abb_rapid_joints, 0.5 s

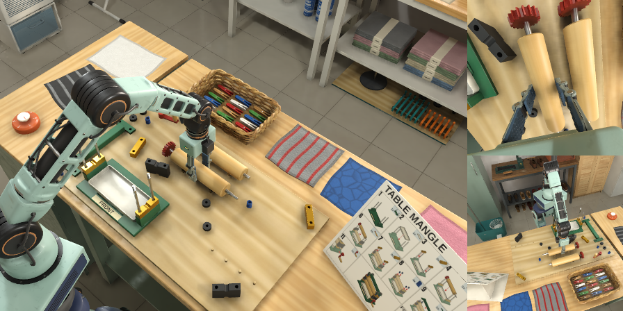R joints 32 43 10 94 -10 44 -89, 512 -233 60, -1 -1 -100, 95 -32 -1, 48. Torso joints 415. Base. Camera -270 -619 1253, 58 20 -79, 37 -93 3
MoveAbsJ [32.4,43.1,9.6,93.8,-10.2,44.2,-89.5], vmax, fine, tool0;
g_MoveTo 48.4;
Set_torso [414.8];
Set_base [0.0,0.0,0.0];

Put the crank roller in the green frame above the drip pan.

MoveAbsJ [32.7,28.5,11.9,99.6,-7.8,52.7,-88.9], vmax, fine, tool0;
g_MoveTo 37.5;
